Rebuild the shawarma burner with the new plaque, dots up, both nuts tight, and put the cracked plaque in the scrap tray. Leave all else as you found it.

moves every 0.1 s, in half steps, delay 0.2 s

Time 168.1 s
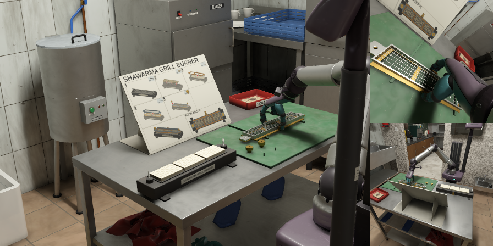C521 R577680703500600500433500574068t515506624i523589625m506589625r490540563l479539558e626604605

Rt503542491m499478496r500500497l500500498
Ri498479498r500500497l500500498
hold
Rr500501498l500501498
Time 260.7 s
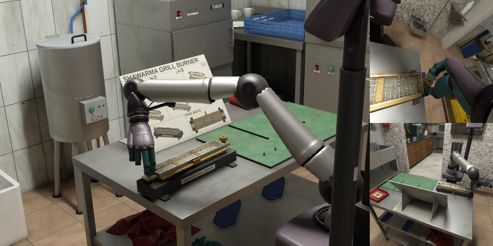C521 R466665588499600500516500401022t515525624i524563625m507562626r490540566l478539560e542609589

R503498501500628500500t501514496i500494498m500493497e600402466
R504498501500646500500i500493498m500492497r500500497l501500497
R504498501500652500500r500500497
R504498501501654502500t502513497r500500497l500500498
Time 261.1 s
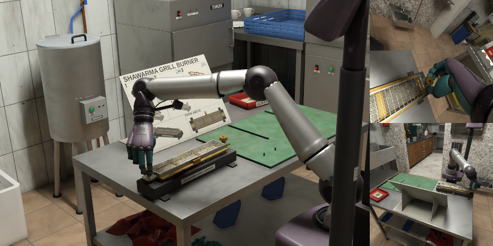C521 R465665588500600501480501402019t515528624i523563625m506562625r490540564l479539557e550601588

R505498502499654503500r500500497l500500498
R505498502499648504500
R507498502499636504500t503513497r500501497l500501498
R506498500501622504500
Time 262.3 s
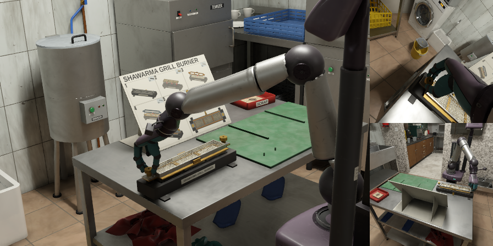C521 R466665589501600499422501562018t516529624i524563625m507562626r490542556l478541551e568581548

R502496499504648501500
R501496497504652501500
R503498497503652501500
R502498495502648499500t501514496i499495498m499494497
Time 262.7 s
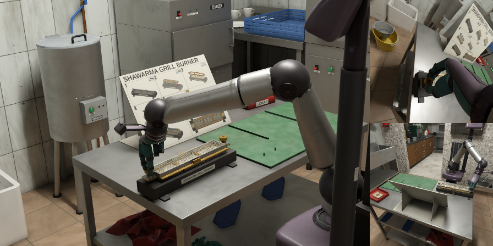C521 R466665589500600499481501598019t516528624i524562625m507561625r490543556l478541551e555588536

R501498496502618499500
R501498496501582497500t501512497i499496499m500495498
R501498497499552498500t501504499i500498500m500498499
R502498499500536500500t501498500i500501500m501500500
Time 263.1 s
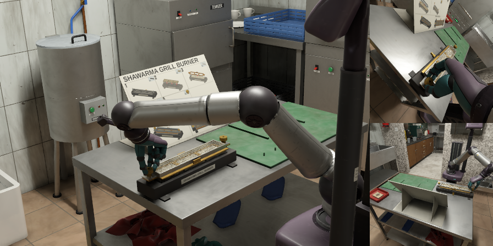C521 R466665589499600500555500584018t515528624i523562625m506561625r490543556l478541551e536602534

R502498499t501496500i500502500m500502500
R502498499500512500500t501495500i500504500m500504500
Rt500495500i500506500m500508499r500499502l501498502
Rt500499500r500498506l500498505
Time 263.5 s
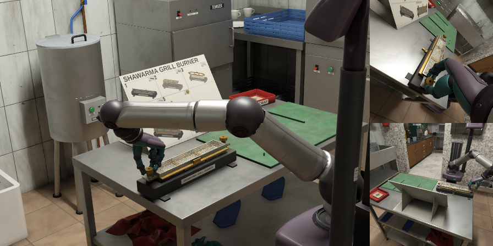C521 R466665589500600501573499568023t515526624i524564625m507563626r490543556l478541551e530608536

Rm500504500r500498504l500499504
R504498499r500497504l500500503
Rm500499500r500498504
R504498499500494500500m500499500l500500502
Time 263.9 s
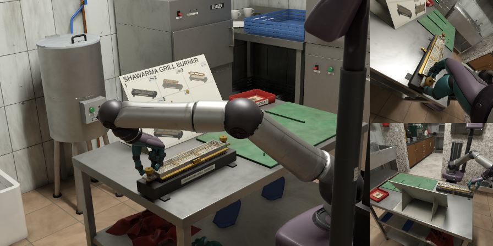C521 R466665589500600501575499566032t515523624i524569625m507571625r490541560l478539555e530609537

R502498499500454500500
R502498499500410500500r500501502l500500502
R504496499500372500500
R504496499500352500500
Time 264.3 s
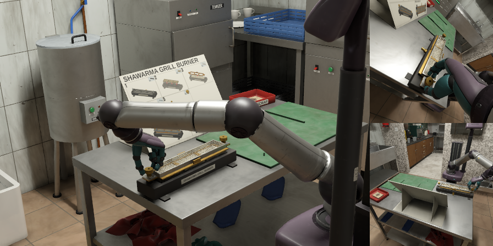C521 R466665589500600501572499570032t515523624i524569625m507570625r490539564l478540557e531608536

R503498497500344500500r500500501l501500501
R503500497502342499500
R502500495503348501500
R504498494501354502500
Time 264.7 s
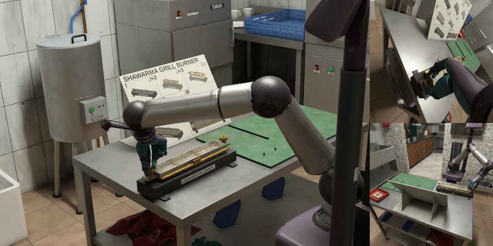C521 R466665589500600499510501600031t515523624i524569625m507570625r490540566l478540559e548593533

R502498495501366504500
R504496499501380504500
R503494501501390504500
R503494501501396504500
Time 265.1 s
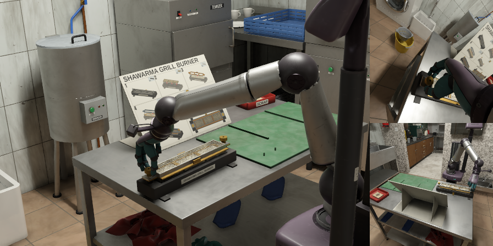C521 R466665588502600499436502577031t515523624i524569625m506569625r490540566l479540559e564583543

R501494502501398504500
R501494502501398504500
R501494504499392504500t499500500
R501494502499382503500
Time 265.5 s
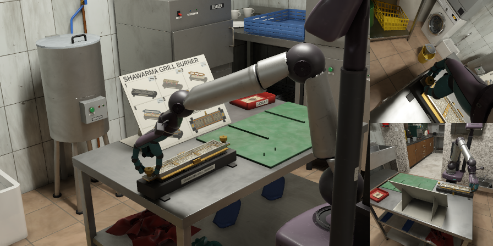C521 R466666588502600500405502530031t516524624i524569625m507570625r490540566l479540559e570581555

R501494502497370503500t499500500
R500494500497360503500
R501494502497350503500e424570608
R503496501496346501500
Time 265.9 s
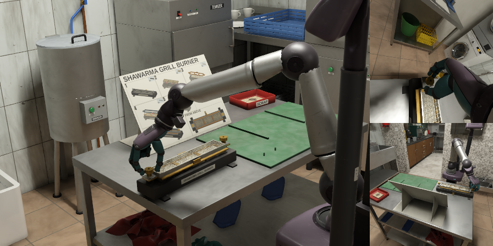C521 R466665588502600502404502472031t515524624i524569625m507570625r490540566l479540559e568584569

R503498503496342501500t500504500i500496500m500495500
R503498503496342499500
R504498505497356499500t500504500m500495500
R505500502497398499500t500499500i500496500m500495500
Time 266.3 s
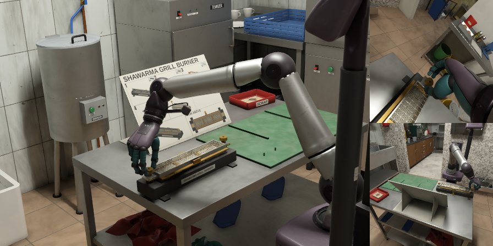C521 R465665588500600502453502412029t515525624i524569625m507569625r490540566l479540559e556595584

R505500502m500495500
Ri500496500m500495500
R505500502499506498500i500496500m500501500
R503500503499550498500t500502500i500501500m500499499
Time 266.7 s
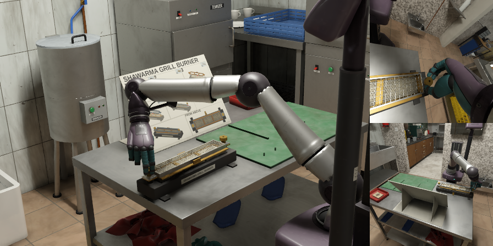C521 R465665588499600500514501401023t515525624i524564625m507562625r490540566l479540559e543608589

R503500503500596500500t500507499i499498499m500496498r500500499
R503498501500628500500t501512497i499496498m499493497r500500497l500500497
R504498501500646500500t501514496i499494498m499492497e609396443
R504498501500652500500r500500497
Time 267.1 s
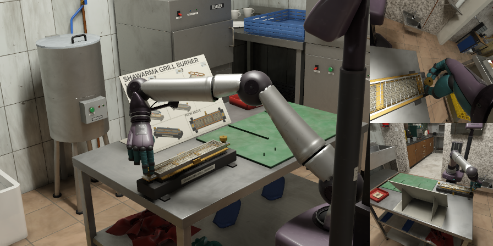C521 R465665588500600500498500400021t515526624i524563625m507562625r490540566l479540559e546605589

R504498501499654503500t502513497i499494499m500492498r500500497l501501498
R505498502499654503500t503513497i499495499m500492497r500500497l501501498
R505498502499650504500r500500497l500501498
R507498502501638504500
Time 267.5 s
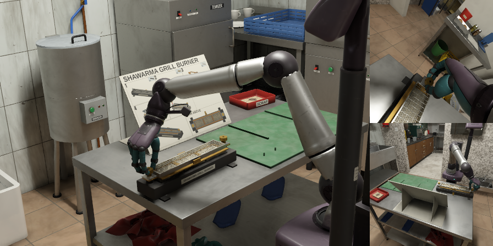C521 R465665588501600501429502430018t514528624i523561625m506561625r490540562l479540556e562590580

R506498500501624504500r500501497l500500498
R506498500501612504500
R506498498499606504500t503511497i499493498l500501498
R504498499501604502500r499501499
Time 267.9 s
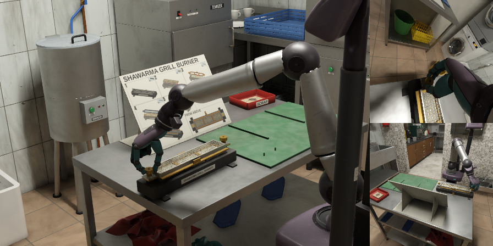C521 R465665588501600501400501497018t514529624i523562625m506562626r490540559l479541553e570582563

R504498499501606502500
R504498499501612502500
R504496499503620501500r500501499l500500499e443524412
R504496499503632501500
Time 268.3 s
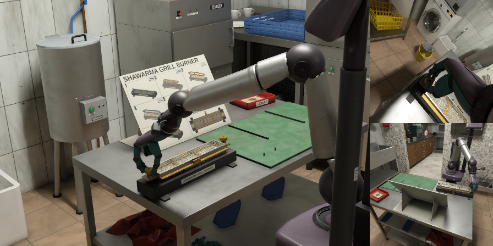C521 R466665589501600499414501550018t515529624i524563625m506562626r490541557l478542552e569581551

R504496499504642501500
R504496499504648501500
R501496497504652501500
R501496497503652501500
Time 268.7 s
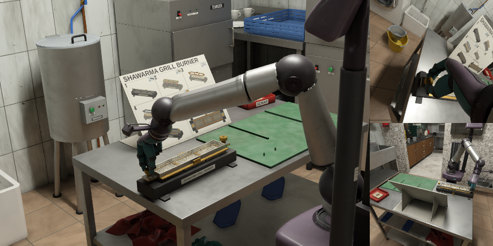C521 R466665589500600499462501593018t516529624i524562625m506561625r490542556l478542551e559586539

R501498497502648499500
R503498497500618500500
R503498497500582500500t501510498i499496499m500494498r500501500
R503498497500552500500t501504499i500498499m500498499
